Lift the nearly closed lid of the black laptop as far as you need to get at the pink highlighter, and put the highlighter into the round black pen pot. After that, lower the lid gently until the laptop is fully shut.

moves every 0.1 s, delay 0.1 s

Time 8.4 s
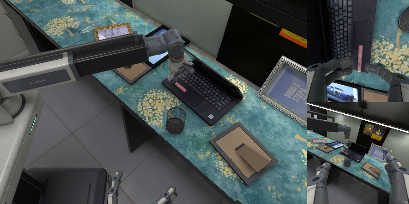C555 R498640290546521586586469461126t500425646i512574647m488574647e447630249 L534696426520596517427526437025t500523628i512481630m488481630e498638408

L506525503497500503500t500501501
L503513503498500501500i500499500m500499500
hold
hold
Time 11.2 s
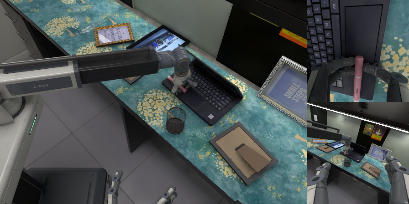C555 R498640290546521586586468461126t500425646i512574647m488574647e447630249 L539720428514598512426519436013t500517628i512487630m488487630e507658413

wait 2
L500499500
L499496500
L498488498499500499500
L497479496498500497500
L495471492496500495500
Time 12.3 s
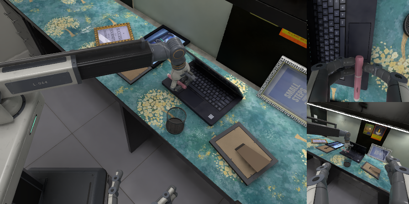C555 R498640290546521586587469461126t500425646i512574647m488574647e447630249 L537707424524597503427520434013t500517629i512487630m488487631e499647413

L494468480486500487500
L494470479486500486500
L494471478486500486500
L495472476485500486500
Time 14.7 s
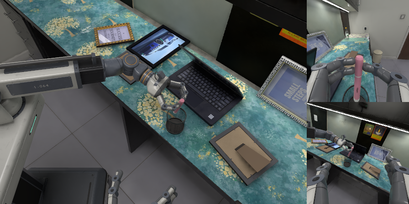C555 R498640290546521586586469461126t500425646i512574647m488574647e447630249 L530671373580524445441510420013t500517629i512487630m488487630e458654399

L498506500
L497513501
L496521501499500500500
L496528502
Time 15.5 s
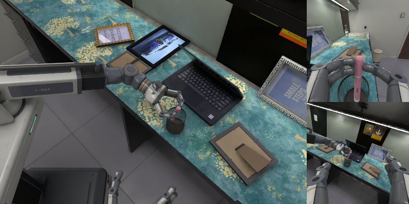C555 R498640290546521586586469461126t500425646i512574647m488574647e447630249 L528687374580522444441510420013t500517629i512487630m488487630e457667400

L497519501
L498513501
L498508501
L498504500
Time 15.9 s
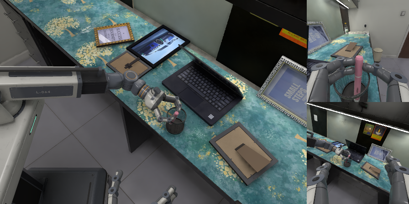C555 R498640290546521586586469461126t500425646i512574647m488574647e447630249 L527695374580522444441509420013t500517629i512487630m488487630e456674400

L499501500
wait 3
L499499500t500498499i500502499m500502499
Lt500499500i500501500m500501500
Lt500502500i500498500m500498500
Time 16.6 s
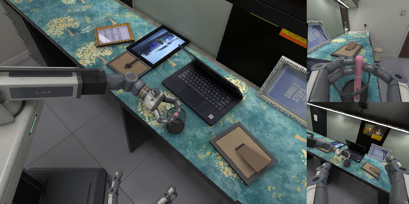C555 R498640290546521586586469461126t500425646i512574647m488574647e447630249 L527697375580522444441510420013t500517629i512487630m488487630e456675401

Lt500503500i500497500m500497500
Lt500504500i500496500m500496500
Lt500505500i500493500m500493500
Lt500503500
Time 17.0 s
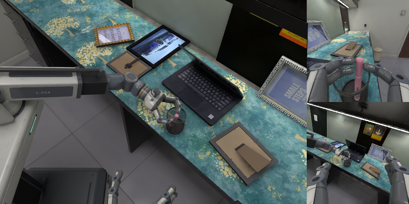C555 R498640290546521586586469461126t500425646i512574647m488574647e447630249 L527697375580522444441509420019t500520629i512485631m488485631e456675401

hold
hold
Lt500500501
hold
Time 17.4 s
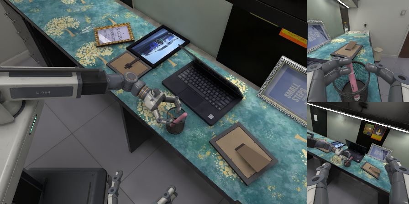C555 R498640290546521586586469461126t500425646i512574647m488574647e447630249 L527697375580522444441509420027t500523629i512479631m488479631e456675401

hold
L498494501t500507501i500492500m500492500
L497489502t500507500
L495481504501500501500
L494475506503500502500
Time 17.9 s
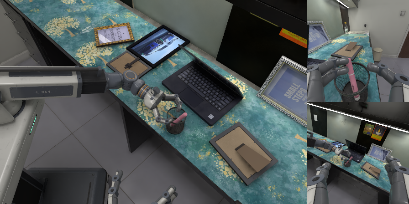C555 R498640290546521586586469461126t500425646i512574647m488574647e447630249 L526695375580522444441509420040t500529630i512472631m488472631e456674401

L493471509506499504500
L494469513509498506500
L497472518512498508500
L500477522514498509500
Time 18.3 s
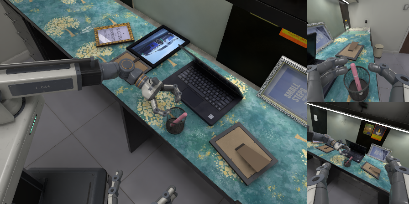C555 R498640290546521586586469461126t500425646i512574647m488574647e447630249 L524684379579533448442513420042t500530630i512471631m488471631e453662402

L503483526516498510500
L504487528517498511500
L506490529517497512500
L507492529517497512500
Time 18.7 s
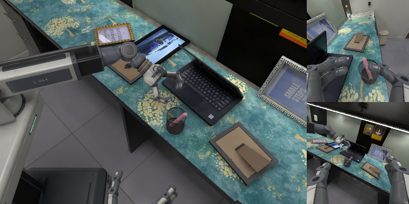C555 R498640290546521586586469461126t500425646i512574647m488574647e447630249 L525678390574554460441522422042t500530630i512471631m488471631e457646405

L509494529517497511500
L510495529517497511500
L511495529517497511500
L512495528517498512500
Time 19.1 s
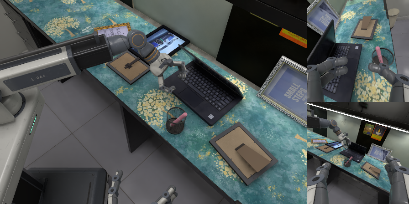C555 R498640290546521586586469461126t500425646i512574647m488574647e447630249 L529677403565573478440531426042t500530630i512471631m488471631e465636407

L513496528517498512500
L514496527517497511500
L514495527517497511500
L515494526517497511500
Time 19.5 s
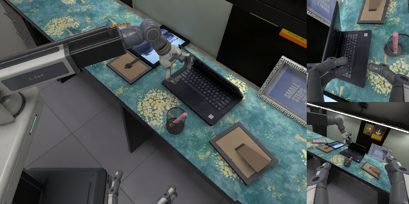C555 R498640290546521586586469461126t500425646i512574647m488574647e447630249 L534676415553585498437538432042t500530630i512471631m488471631e477628407

L517493525517497511500
L518492524516498511500
L517491521514498509500
L515491519511498507500
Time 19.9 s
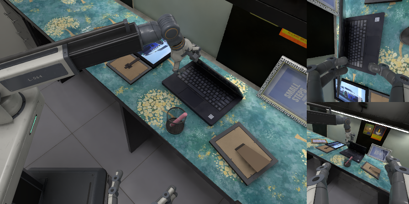C555 R498640290546521586586469461126t500425646i512574647m488574647e447630249 L541674425539590519433542439042t500530630i512471631m488471631e492623406

L512492514507499505500
L509494510504499503500
hold
L500498501501500500500
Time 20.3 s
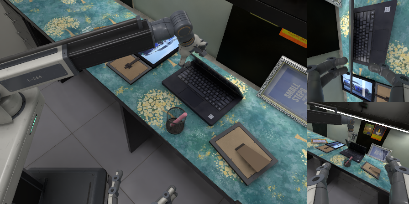C555 R498640290546521586586469461126t500425646i512574647m488574647e447630249 L546671431533590528432543441042t500530630i512471631m488471631e502620406

hold
hold
L501501501
L503505503
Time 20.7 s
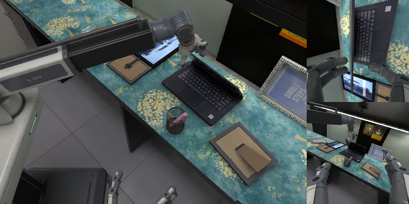C555 R498640290546521586586469461126t500425646i512574647m488574647e447630249 L546671431533590528432544442042t500530630i512471631m488471631e502620406

L505510505
L505515506
L503518504
L500521501
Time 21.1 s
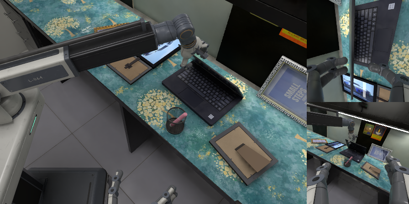C555 R498640290546521586586469461126t500425646i512574647m488574647e447630249 L548676433533590528432543441042t500530630i512471631m488471631e504624408

L493522495499500501500
L486523489498500502500
L481525484497500503500
L478527482497500504500i500501500
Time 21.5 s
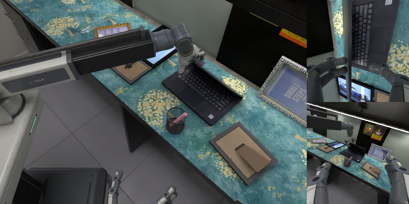C555 R498640290546521586586469461126t500425646i512574647m488574647e447630249 L545686430531591527431541441043t500530630i512470631m488470631e503631407

L478530482496500504500
L479532482496500505500
L481533485496500504500
L484533487497500504500m500501500
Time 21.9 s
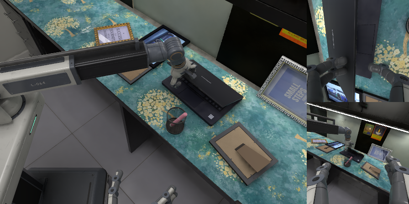C555 R498640290546521586586469461126t500425646i512574647m488574647e447630249 L537698423526594522429534439043t500530630i512470631m488470631e497640403

L486532490497500504500
L490528492497500504500
L492524494497500503500
L495519496498500502500
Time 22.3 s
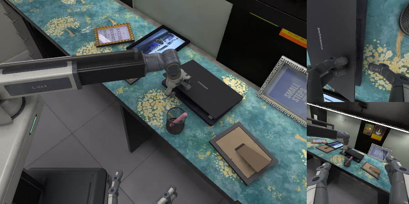C555 R498640290546521586586469461126t500425646i512574647m488574647e447630249 L532710419522596519427529438043t500530630i512471631m488471631e495650401

L496515497
L498511498499500501500m500501499
L498509499
L498507500499500501500
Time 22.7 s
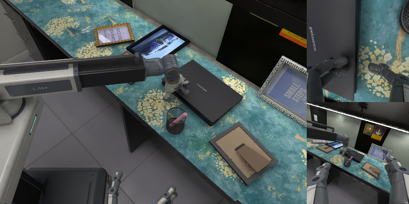C555 R498640290546521586586469461126t500425646i512574647m488574647e447630249 L531717418519597517426526437042t500530630i512471631m488471630e495656401

L498505500
L499504500m500499501
L499502500
L499501500
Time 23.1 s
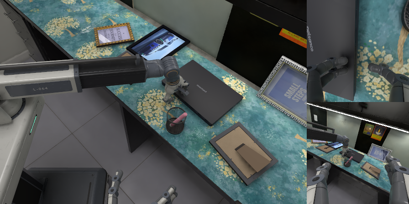C555 R498640290546521586586469461126t500425646i512574647m488574647e447630249 L531720418519597516426525437042t500530630i512471630m488471630e495658401

hold
hold
L499497500t500505503i500491507m500491507
L499492500t500509509i500485513m500485513
L498485499t500509510i500485513m500485513
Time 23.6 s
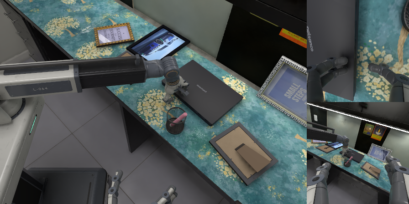C555 R498640290546521586586469461126t500425646i512574647m488574647e447630249 L530720418519597516426525437045t500531630i512470632m488470632e495658401

L497478497i500491508m500490508
L493468494t500504503i500500501m500500501
L489462491t500501501i500504498m500504498
L484459487t500500499i500505497m500505497
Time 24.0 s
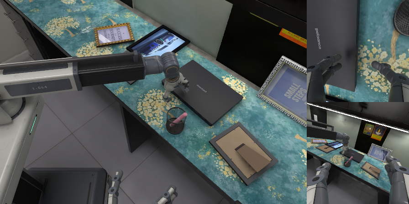C555 R498640290546521586587469461126t500425646i512574647m488574647e447630249 L529712417519597516426525437069t500541641i512455645m488454645e494651400

L481460484t500500499
L481465484
L483471487
L488479490
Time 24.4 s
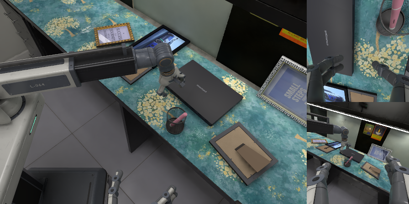C555 R498640290546521586586469461126t500425646i512574647m488574647e447630249 L523697411519597516426525437065t500541641i512460642m488459642e487638395

L492485493
L496492497
hold
hold
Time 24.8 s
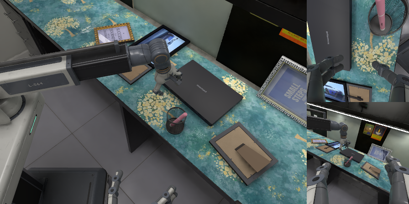C555 R498640290546521586586469461126t500425646i512574647m488574647e447630249 L519690408519597516426525437065t500541641i512460642m488460642e483633392

hold
hold
hold
hold
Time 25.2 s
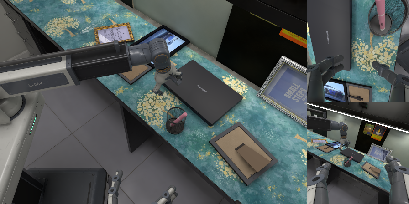C555 R498640290546521586586469461126t500425646i512574647m488574647e447630249 L519690408519597516426525437065t500541641i512460642m488460642e484633393

hold
hold
hold
hold
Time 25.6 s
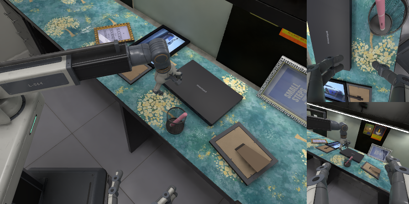C555 R498640290546521586586469461126t500425646i512574647m488574647e447630249 L519690408519597516426525437065t500541641i512460642m488460642e484633393

done
